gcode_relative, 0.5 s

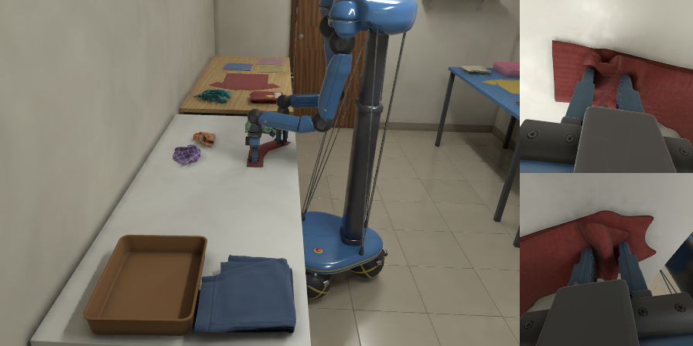R 305 -110 16, 0 0 -100, -85 -53 0, 30. L 444 135 18, 0 0 -100, 1 -100 0, 30. Base. Camera 375 2120 950, 2 -89 -45, -100 -3 2

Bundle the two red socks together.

T1 G91 G1 X-7.4 Y-3.3 Z0.0 A-0.3 B0.1 C0.0 S43.3
T2 G91 G1 X-0.5 Y8.1 Z0.2 A0.0 B0.0 C0.0 S43.6
